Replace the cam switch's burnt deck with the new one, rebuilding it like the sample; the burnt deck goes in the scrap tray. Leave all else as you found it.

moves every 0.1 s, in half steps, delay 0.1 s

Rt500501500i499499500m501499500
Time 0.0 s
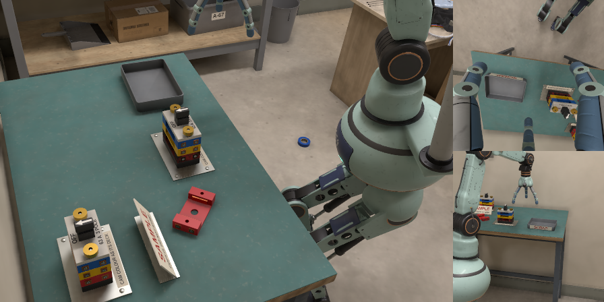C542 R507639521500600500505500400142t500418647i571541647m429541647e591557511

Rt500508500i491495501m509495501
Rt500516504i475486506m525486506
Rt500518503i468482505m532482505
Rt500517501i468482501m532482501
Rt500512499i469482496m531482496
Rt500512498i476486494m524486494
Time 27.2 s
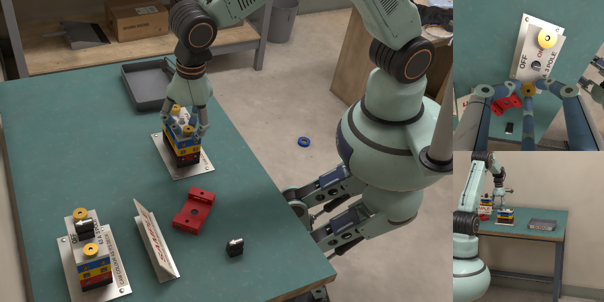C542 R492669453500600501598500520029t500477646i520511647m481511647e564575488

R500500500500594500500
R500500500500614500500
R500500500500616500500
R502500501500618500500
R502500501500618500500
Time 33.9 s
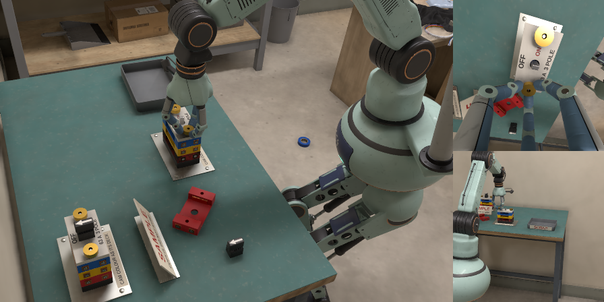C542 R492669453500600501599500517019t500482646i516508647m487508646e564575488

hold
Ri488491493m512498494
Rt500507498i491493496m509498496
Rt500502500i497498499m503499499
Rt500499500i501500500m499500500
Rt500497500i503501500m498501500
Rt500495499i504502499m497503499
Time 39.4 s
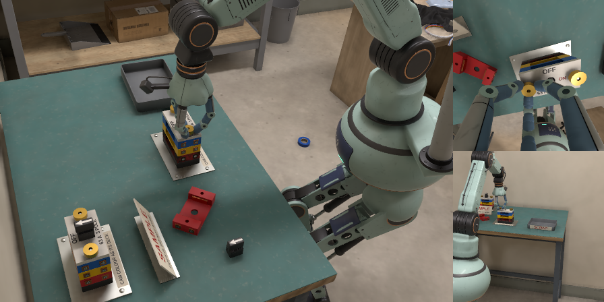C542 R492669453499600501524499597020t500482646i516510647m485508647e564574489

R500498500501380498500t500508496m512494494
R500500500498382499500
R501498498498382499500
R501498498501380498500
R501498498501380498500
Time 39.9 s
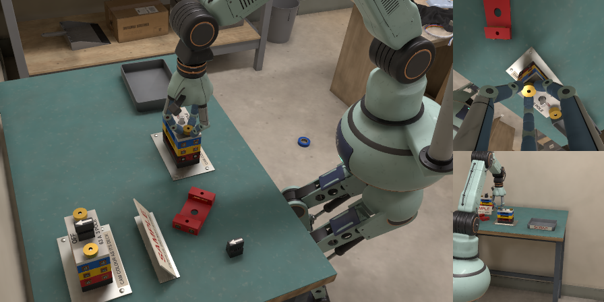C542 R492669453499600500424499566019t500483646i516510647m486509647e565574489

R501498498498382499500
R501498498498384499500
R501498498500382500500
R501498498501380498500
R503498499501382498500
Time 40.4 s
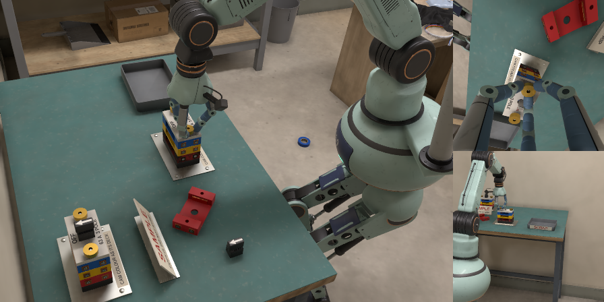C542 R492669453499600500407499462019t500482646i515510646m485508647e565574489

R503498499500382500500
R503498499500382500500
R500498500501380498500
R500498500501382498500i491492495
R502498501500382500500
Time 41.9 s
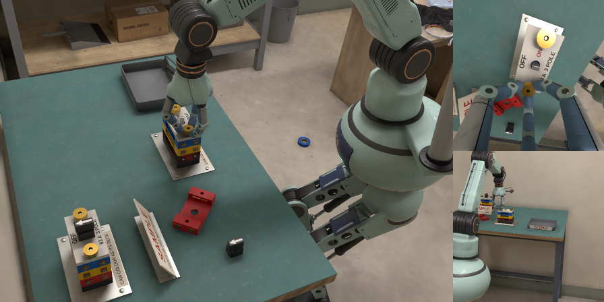C542 R492668453500600501598500519019t500482646i516508647m486508647e564574489

hold
Ri492495496
Rm508496496
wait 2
Rt500503499i496497498m504498498
Rt500501500i499500500m501500500
Rt500498500i502501500m498501500
Rt500496500i503502500m496502500
Rt500495500i504502500m496502500
Rt500497500i503502500m497502500
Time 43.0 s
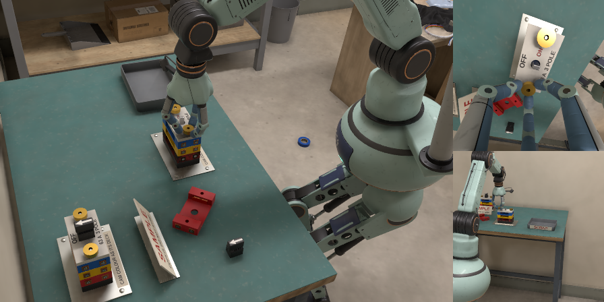C542 R492668453500600501598500519025t500479647i518510647m484509647e564574489

Rm497502500
Ri500500499
R500500500500526500500
R500500500500572500500
R500500500500606500500
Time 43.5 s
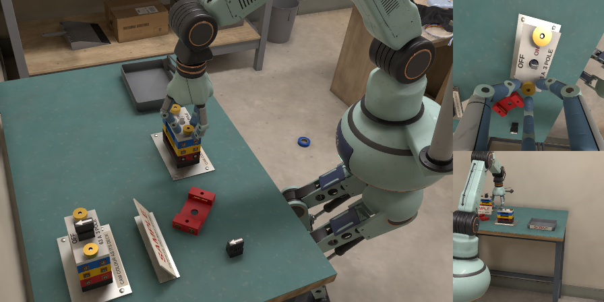C542 R492668453500600501600500494032t500476647i520511646m480512647e564574489

R500500500500616500500
R500500500500618500500
R500500500500616500500
R500500500500616500500
R500500500502620501500
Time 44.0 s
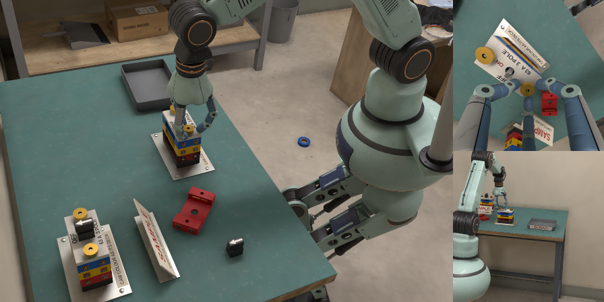C542 R492668453501600500551500414032t500476647i520511646m480512647e564575489

R500500500502618501500
R500500500499616502500
R500500500499618502500
R499500502500618500500
R500500500500616500500
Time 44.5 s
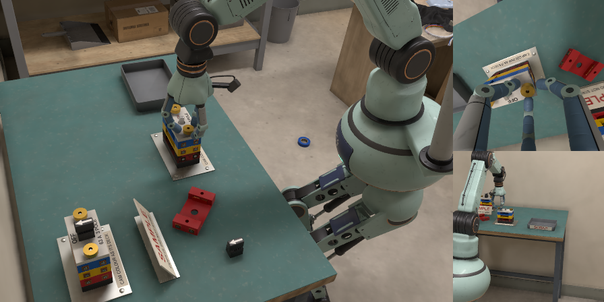C542 R492668453500600500447500415032t500476647i520511646m480512647e565574489

R500500500500618500500
R500500500500618500500
R500500500500618500500
R500500500501618503500
R500500500501618503500
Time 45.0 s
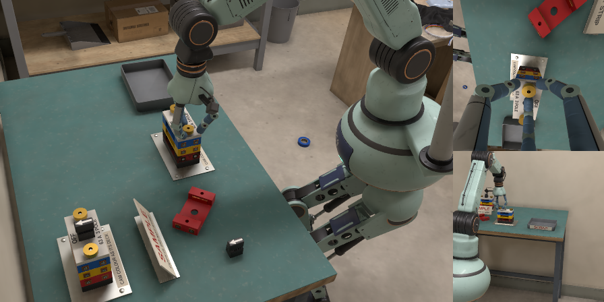C542 R492668453500600500400500508032t500476647i520511646m480512647e565574489

R500500500500618500500
R500500500500616500500
R500500500500590500500
R500500500499544502500
R500500500
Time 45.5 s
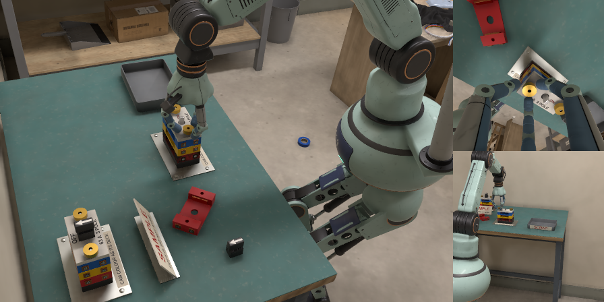C542 R492668453499600501449499586032t500476647i520511646m480512647e565574489

R500498500500502500500
hold
hold
Rt500506499i496498500m505497499
hold
Rt500506500i496498500m505497500
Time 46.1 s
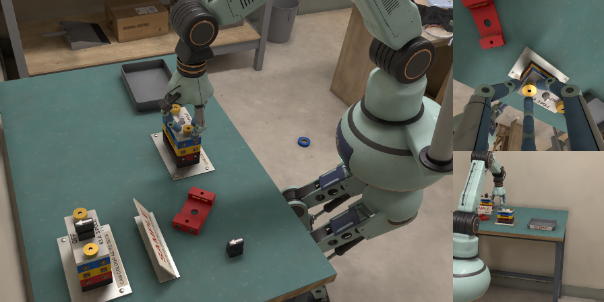C542 R492668453499600501451499587029t500477647i520511646m480511647e565574489

Rt500504500i496498500m504498500
Rt500504500i499500500m499500500
Rt500502499i496498498m503498498
R500502500t500505497i492496496m508495496
Rt500506496i490494495m511494495
R500500500500474500500t500505497i492496496m508496496
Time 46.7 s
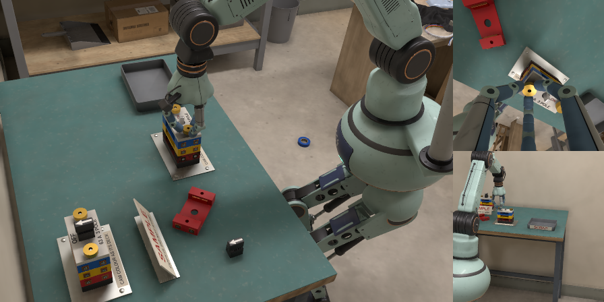C542 R492668453499600501451499587020t500483646i516509646m484509646e565574489

R500500500500428500500t500505498m507497497
R500500500500394500500i493495497
R500500500500384500500i493495496m509497496
R501500498501382498500t500506498i492494496m510496496
R501500498501382498500t500507497i491493495m512496495
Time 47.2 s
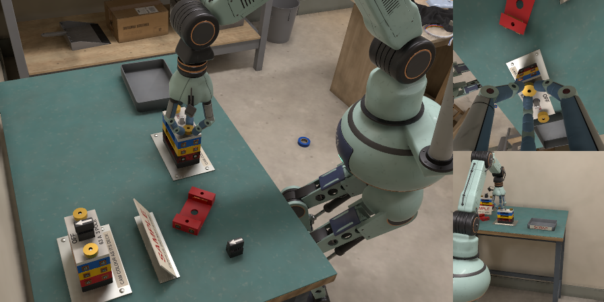C542 R492668453499600500407499537019t500483646i516510646m484508646e565574489

R499500497499382497500i490493495
R499500497498382499500i491493495
R501500498500382500500
R501500498500382500500
R502500496501382498500
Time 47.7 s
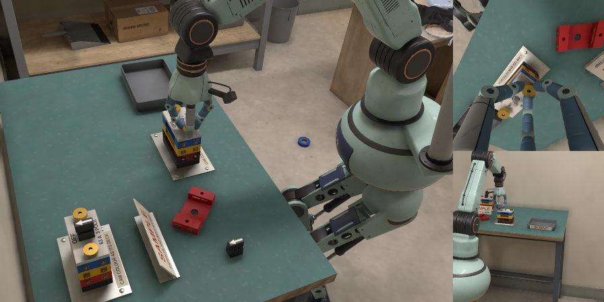C542 R492668453499600500424499435019t500483646i515509646m484508646e565574489

R502498496501382498500
R502498496499382497500i492494496m513498495
R502500496498384499500
R503500499500382500500
R503498499500382500500
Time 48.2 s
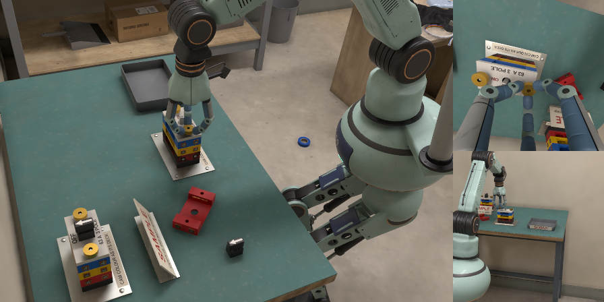C542 R492668453500600500523500403019t500483646i516508646m485508646e564574489

R504498497501382498500
R503498499501382498500
R503500499501382498500
R504500500501382498500
R504498500500408500500t500509496i489496495m509496495
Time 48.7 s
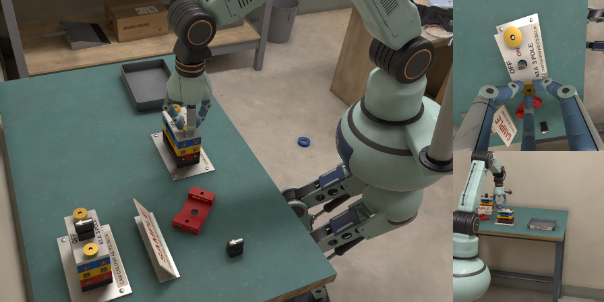C542 R492668453500600501597500476019t500483646i517507646m486509646e564575488

R502498501498456499500
hold
R502500501
hold
R503494499
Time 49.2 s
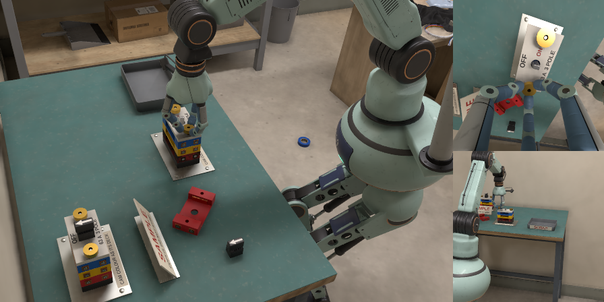C542 R492668453500600501598500517019t500483646i517508646m486508646e564574489

R503484499
R500476500500504500500t500507497i490497496m508497497
R497474496500514500500t500508497i489496495m509496496
R490482493500534500500t500505498i492496497m506497498
R482492487500560500500m507497497
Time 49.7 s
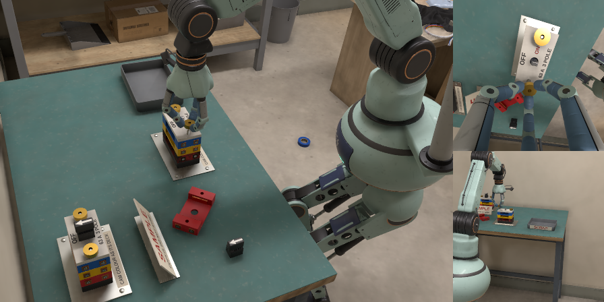C542 R492663452500600500600500510019t500484646i516509646m485509646e565574489

R477498482500582500500i492495496
R475500479502596501500t500506497i490495495m509496495
R475502479502602501500t500507497i489494494m510495495
R472502480500600500500
R472500480500602500500m510495495
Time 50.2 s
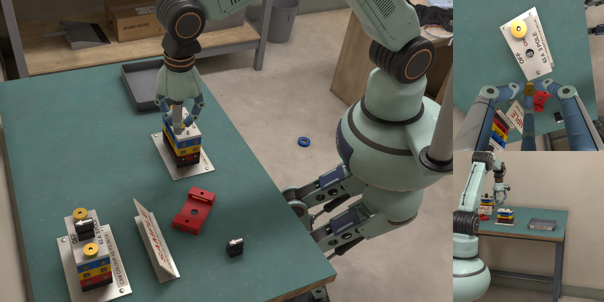C542 R486662448500600501581500442019t500484646i516509646m485509646e561579486

R472500480499602502500
R475500479499602502500
R475500479500602500500
R473502478500602500500
R471502477500602500500
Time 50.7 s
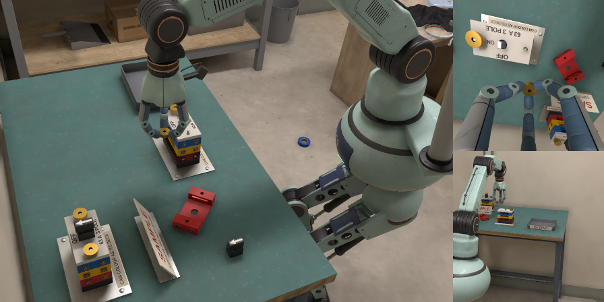C542 R478662442500600500490500400019t500484646i516509646m485509646e553588480

R473500478500602500500
R472502480499604502500
R476518482499596502500
R479544483500580500500
R486574489500556500500
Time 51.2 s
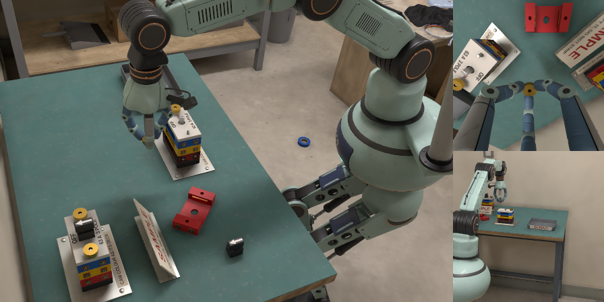C542 R472664437500600499419499441019t500484646i516509646m485509646e549597477

R492598494500530500500
R498600499500512500500
R500588500499504502500
R502566501
R500542500
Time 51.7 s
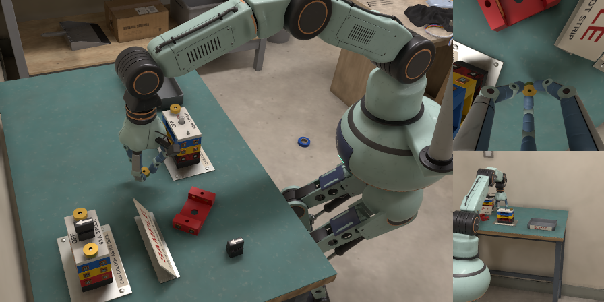C542 R469687435500600500406500466019t500484646i516509646m485509646e544605474

R500522500t500506497i490495495m509497496
R500508500t500504498i492496497m507498498
Rt500505497i491496496m507497497
Rt500506497m509496496
Rt500507497i489495495m510496495
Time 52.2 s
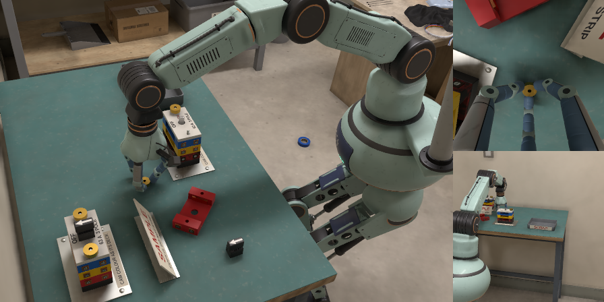C542 R469693435499600499406499466019t500484646i516509646m485509646e544607474

Rt500503499i494497498m505498498
Rt500500501i500500501m500500501
Rt500498500i502501500m498501500
Rt500496500i504502500m496502500
Rt500493500i505503500m495503500
Ri504502500m495503500
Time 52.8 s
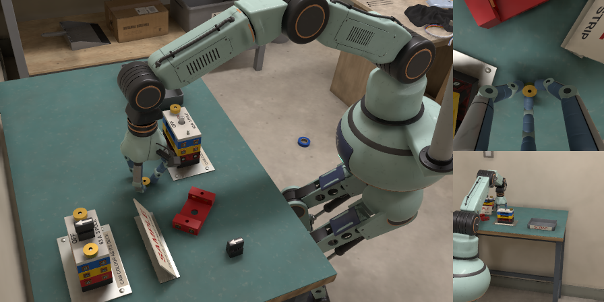C542 R469693435500600499406499466026t500480646i519511647m482510646e544607474

Ri501501500
hold
R500492500
R500478500
R500458500
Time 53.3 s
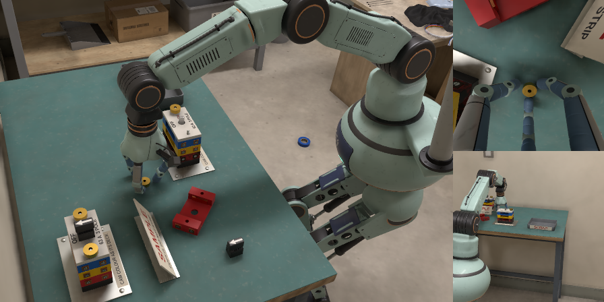C542 R469693435500600499406499466034t500476646i522512647m478513646e544607474

R500438500
R500418500500502500500
R501402503500508500500
R504406511501524498500
R507422521501546498500
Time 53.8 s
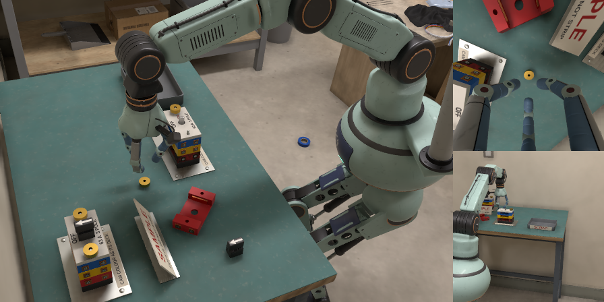C542 R469674435499600499405499468034t500476646i521512647m478513646e546601475

R510450529500568500500
R515476538500584500500
R515494543500594500500
R515500543500598500500
R515500543500598500500
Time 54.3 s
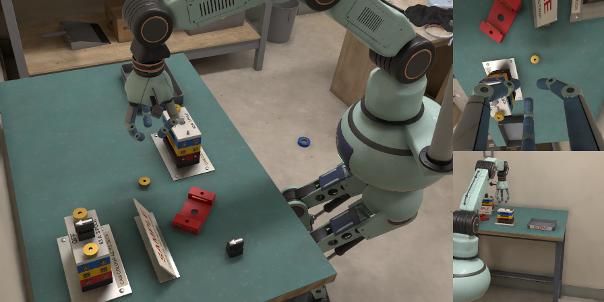C542 R473663445499600499408499540034t500476646i521512647m478513646e552589482

R517500544500598500500
R518500542500596500500
R517500544501598498500
R517500544501598498500
R515500543500598500500
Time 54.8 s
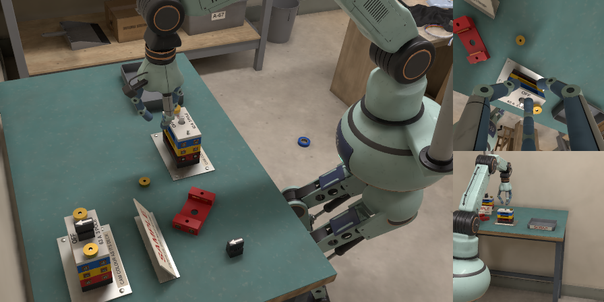C542 R477663455499600500467500594034t500476646i521512647m478513646e556582488

R515500543500598500500
R515498543500598500500
R516498541500594500500
R515500538500590500500
R511500532500572500500
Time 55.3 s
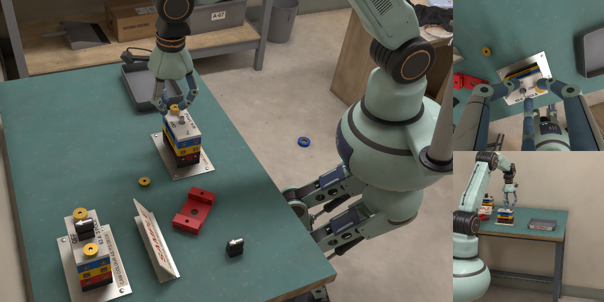C542 R481663467499600500554501584034t500476646i521512647m478513646e561576494

R508500524501550498500
R504500511501528498500
hold
hold
R500500500
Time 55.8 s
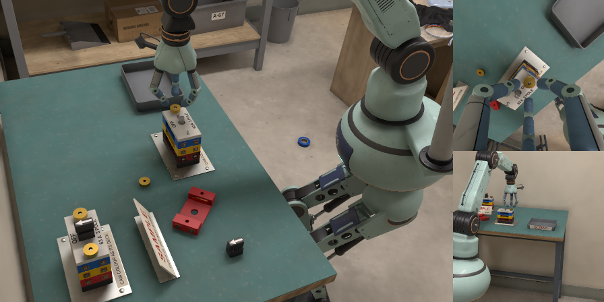C542 R483663472500600500583500555034t500476646i521512647m478513646e562574496

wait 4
R499502502
hold
hold
hold
R502512501
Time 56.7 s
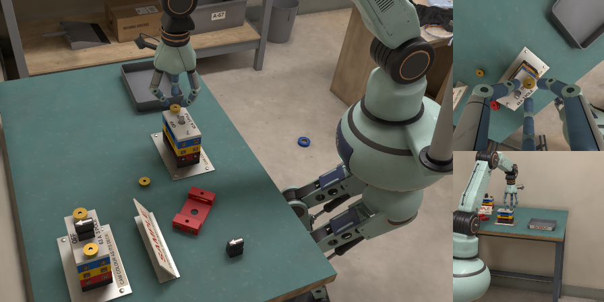C542 R483663472500600500583500556034t500476646i521512647m478513646e562574496

R502526501500502500500
R502532501
R504530502500502500500
R502518501
R500506500
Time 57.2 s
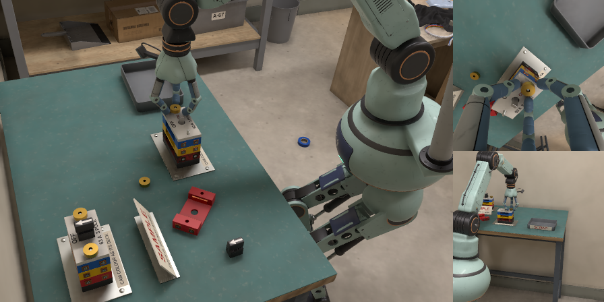C542 R484670472500600500584500555034t500476646i521512647m478513646e561575496

Rt500499500
hold
Rt500504501i495498500m503498501
hold
Rt500505500i495497500m504497500
Rt500506500i495497500m505497500
Rt500506500i496497500m505497500
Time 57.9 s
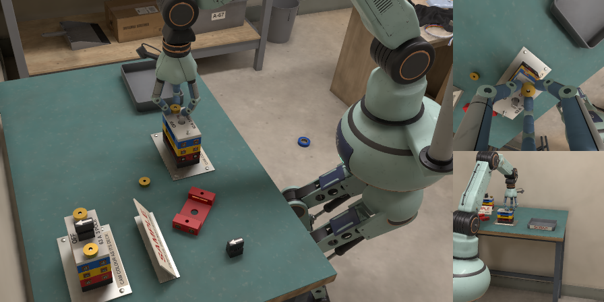C542 R484670472500600500584500555025t500480647i517510647m481511647e561576496

Rt500500499i500499500m505497500
Rt500502499i498498499m501499499
Rt500506497i493496496m505497497
Rt500510497i489494495m508496496
Rt500512495i487492493m511494494
R502502501500492500500t500511496
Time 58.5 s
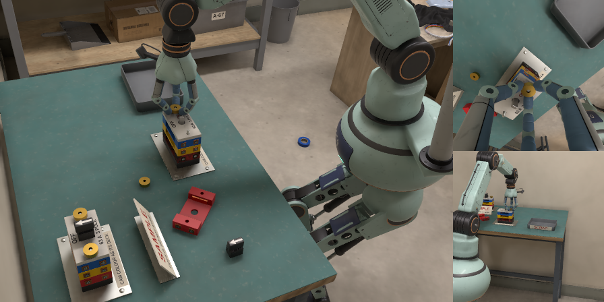C542 R483670472500600500584500555019t500482647i515509647m485508646e561576496

R502502501500452500500
R502502501500408500500i488492494m511495495
R502502501500386500500
R502502501500380500500
R502502501500380500500
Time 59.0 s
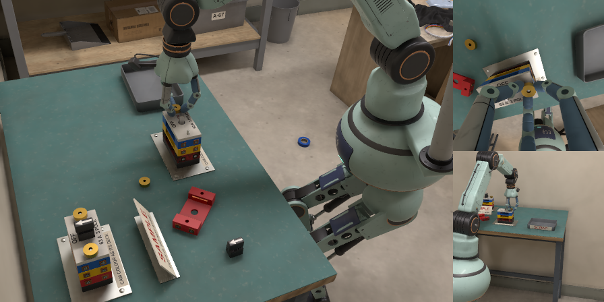C542 R483670472499600499531501595019t500483647i515510647m485508646e561575496

R502502501501382498500
R502502501501380498500
R500502500500382500500i490488494m512496495
R500502500498378499500i493483494m512497495
R500502500498380499500
